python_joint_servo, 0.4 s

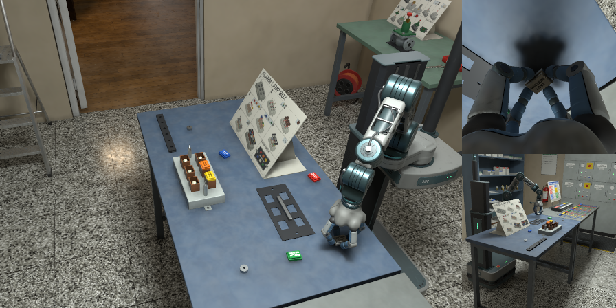R joints 74 -20 26 108 0 46 -50, 332 -466 41, 0 0 -100, 100 -6 0, 30, tips 0 -25 156, 30 0 158, 0 24 155, -29 0 158. Torso joints 595. Base. Camera 1074 -1106 1045, -76 26 -60, 30 95 3
arm.servo_j([1.289, -0.353, 0.460, 1.876, 0.001, 0.805, -0.876])
arm.gripper.move(0.030)
arm.move_thumb(0.000, -0.025, 0.156)
arm.move_index(0.030, 0.000, 0.158)
arm.move_middle(0.000, 0.024, 0.155)
arm.move_ring(-0.029, 0.000, 0.158)
torso.move(0.595)
base.move(0.000, 0.000, 0.000)

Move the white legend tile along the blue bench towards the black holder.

arm.servo_j([1.392, -0.299, 0.375, 1.772, 0.000, 0.992, -1.078])
arm.gripper.move(0.027)
arm.move_thumb(0.000, -0.024, 0.156)
arm.move_index(0.022, 0.000, 0.155)
arm.move_middle(0.000, 0.022, 0.155)
arm.move_ring(-0.022, 0.000, 0.155)
